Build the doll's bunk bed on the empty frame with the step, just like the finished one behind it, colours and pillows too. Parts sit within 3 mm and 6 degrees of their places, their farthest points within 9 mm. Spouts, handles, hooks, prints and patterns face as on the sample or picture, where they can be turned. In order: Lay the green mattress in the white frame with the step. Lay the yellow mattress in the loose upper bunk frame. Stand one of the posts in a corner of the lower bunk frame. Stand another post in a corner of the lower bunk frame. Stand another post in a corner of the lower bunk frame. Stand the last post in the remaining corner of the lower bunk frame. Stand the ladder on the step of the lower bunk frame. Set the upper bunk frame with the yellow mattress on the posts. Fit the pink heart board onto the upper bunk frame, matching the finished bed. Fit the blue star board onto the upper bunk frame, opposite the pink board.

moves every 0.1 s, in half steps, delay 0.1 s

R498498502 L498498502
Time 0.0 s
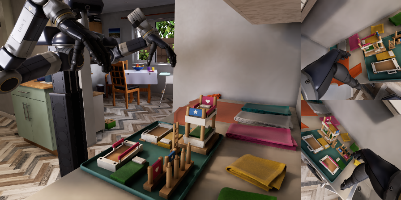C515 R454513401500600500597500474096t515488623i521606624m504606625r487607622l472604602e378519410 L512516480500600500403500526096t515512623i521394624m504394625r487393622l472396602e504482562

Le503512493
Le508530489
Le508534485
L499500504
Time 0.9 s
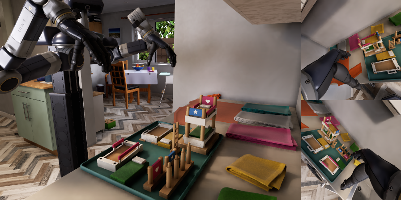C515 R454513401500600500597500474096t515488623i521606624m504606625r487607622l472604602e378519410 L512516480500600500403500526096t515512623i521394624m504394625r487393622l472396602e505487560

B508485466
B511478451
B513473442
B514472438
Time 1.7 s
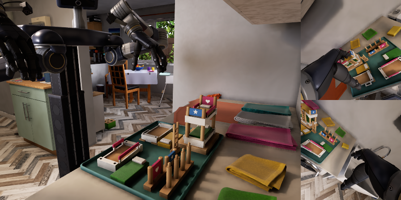C515 R417513371500600501586500448096t515488623i521606624m504606625r487607622l472604602e347519402 L495516431500600501414500552096t515512623i521394624m504394625r487393622l472396602e511487511

hold
hold
hold
hold
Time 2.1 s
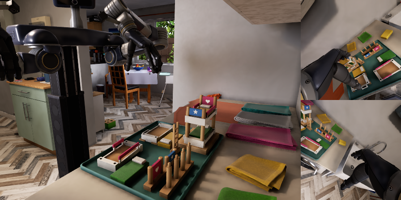C515 R412512369500600500584500445096t515488623i521606624m504606625r487607622l472604602e342519401 L491516426500600500416500555096t515512623i521394624m504394625r487393622l472396602e511487505

hold
hold
hold
hold
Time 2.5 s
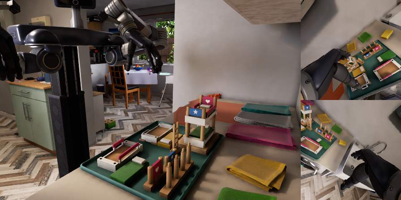C515 R412513368500600501584500445096t515488623i521606624m504606625r487607622l472604602e343519401 L491516426500600500416500555096t515512623i521394624m504394625r487393622l472396602e510487504

hold
hold
hold
Ri498500500m500487500r500495501
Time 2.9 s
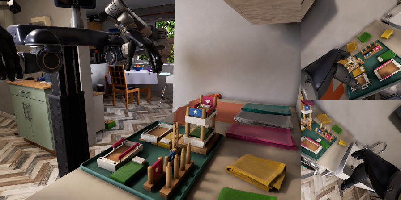C515 R412512369500600500584500445096t515488623i521606624m504606625r487607622l472604602e343519401 L491516426500600500416500555096t515512623i521394624m504394625r487393622l472396602e510487504

Ri496500500m500461491r500472499l501485506
Ri495500500m501444468r501441477l505454502
Rm502456454r502443452l507438477
Ri498500500m502480462r504469449l505455453
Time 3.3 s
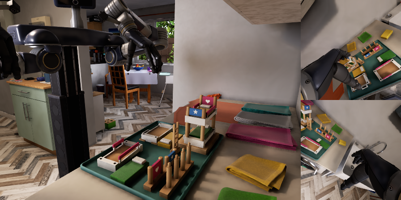C515 R412513369500600500584500445082t515488623i517606624m505564613r486571618l474583609e343519401 L491516426500600500416500555096t515512623i521394624m504394625r487393622l472396602e510487504

Rm501495481l502484461
Rl500500480
Rl501500496
R503502504t500506502i500494502m500500499r500500499l501501497 L501498508
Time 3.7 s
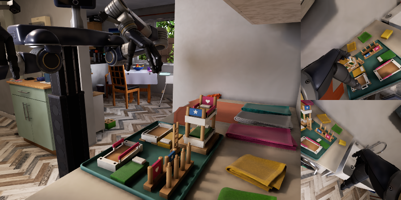C515 R412513369500600500584500445072t515488623i515605624m506543575r490540567l478539563e343519401 L491516426500600500416500555096t515512623i521394624m504394625r487393622l472396602e510487504

R511508506t500512502i500489502l501501498 L505498517
R524518510500496500500t500511501i500488501 L512500535
R541532516500488500500t500510499i500489497 L519500556
R554542520500478500500t500508495i500490491 L528498575
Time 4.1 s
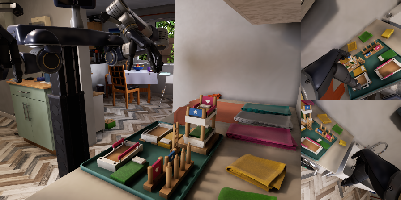C515 R414515369500600500584500446055t515498625i515594626m506543574r490540566l479539560e344520401 L493516430500600500416500555096t515512623i521394624m504394625r487393622l472396602e512487507

R558546521500470500500t500510489i501488483 L532498586e534502574
R558548521500466500500t501511484i501490486 L533498590e533506582
R556546519498464498500t501510487i501492492 L533498590e525492593
R556546519498464498500i500497498 L533500590e518488600
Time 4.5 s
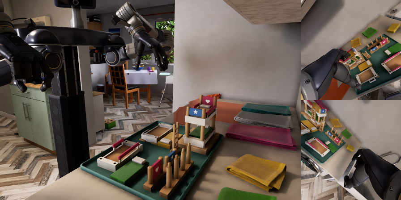C515 R427525373499600501594501465034t516512614i516578610m506543574r490540566l479539560e350528397 L499516447500600500416500555096t515512623i521394624m504394625r487393622l472396602e520489524

R556546519500464500500i500498499 L531498590e515506597
R556546519500464500500t500502499 L533498590e511520591
R558546519500464498500t500503499i500497499m500500499r500501499l500500499 L535500590e508534588
R558546519500464498500t500501500i500499500m500501500r500501500l500499500 L535500592e503546583
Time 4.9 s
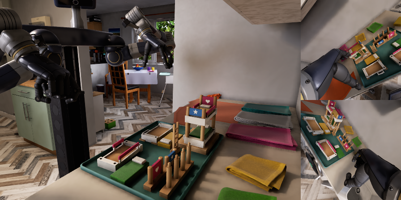C515 R440536377499600500600501493026t516518607i517574607m506543574r490540566l479539560e358534394 L507516467500600500416500555096t515512623i521394624m504394625r487393622l472396602e523490546

R556548519500464500500t500503499i500497499m500500499r500500499l500500499 L533500592e495544586
R556546519500464500500t500501500i500501501m500500501r500500501l500500501 L533498590e483528598
R556546519500464498500 L533498590e470518604
R556546519500466498500 L533500590e452504615
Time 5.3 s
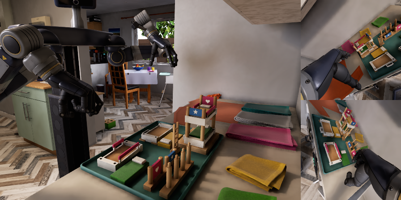C515 R453547381500600501598500521022t516521606i517572607m506544574r490540566l479539559e368539392 L514516487500600500416500555096t515512623i521394624m504394625r487393622l472396602e522498566

R556546519498466500500 L533498590e432490622
R555546517498464500500 L533498590e426498609
R555546517500464498500 L533500590e435526585
R555548517500464498500l500500499 L533500590e444544566
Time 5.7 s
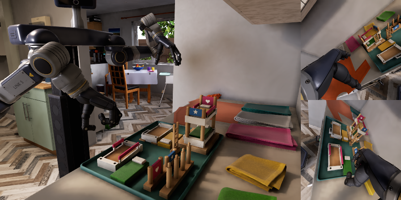C515 R466558385499600500588500547023t516521606i517573608m506544575r490540567l479539560e379541390 L522516507500600500416500555096t515512623i521394624m504394625r487393622l472396602e508499592

R555548517500464500500 L532498588
R555546517500464500500 L532498588
R557546517500464498500 L533500590
R555550517500468498500 L533500590e452536532
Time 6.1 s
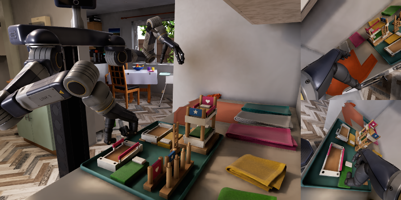C515 R479569389499600501571500570023t516521606i517573608m506544575r490540567l479539559e393542389 L529516527500600500416500555096t515512623i521394624m504394625r487393622l472396602e495510604

R549554516498476498500 L532500588
R538552512498486498500 L530498586
R519540507500494500500e523502506 L527498581
R504524501 L523498567
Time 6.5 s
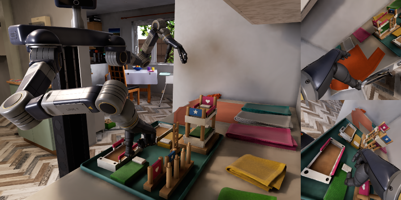C515 R490581392500600500557500582023t516521606i517573608m506544575r490540567l479539559e406543390 L537516547500600500416500555096t515512623i521394624m504394625r487393622l472396602e486517610

L513498544
L506498525
R498500500
R498500500
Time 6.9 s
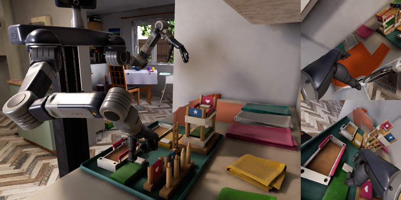C515 R491584393500600500556500583023t516521606i517573608m506544575r490540567l479539559e407543391 L541516558500600500416500555096t515512623i521394624m504394625r487393622l472396602e482520611

hold
hold
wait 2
R496498501 L496498501
R496496501
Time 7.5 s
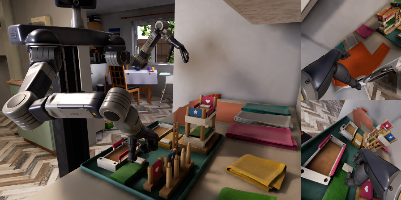C515 R491584393500600500556500583023t516521606i517573608m506544575r490540567l479539559e407543391 L541516558500600500416500555096t515512623i521394624m504394625r487393622l472396602e482520611

L496498501
hold
hold
R496504499t501505500i501495500
R496510499
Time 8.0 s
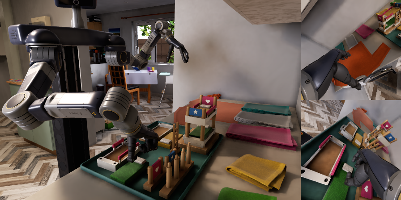C515 R491584393500600500556500583023t516521606i517573608m506544575r490540567l479539559e407543391 L540515558500600500416500555096t515512623i521394624m504394625r487393622l472396602e482520611

R496516499i500495500
R498516498500498498500t500502500i500495500
R498514500i500495500
R498510500t500502500i501495500
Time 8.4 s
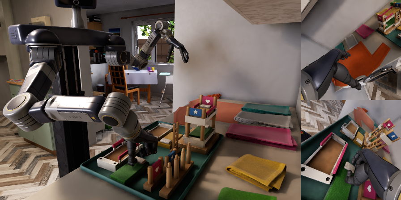C515 R491587392500600500556500583014t517526606i517566608m506544575r490540567l479539559e407544391 L540515558500600500416500555096t515512623i521394624m504394625r487393622l472396602e482520611

R498506500t500498500i501495500
Rt500500499i500498499m500500499r500500499
Rt500504499i500497498m500500497r500500497l500500498
Rt500506499i500496498l501500497
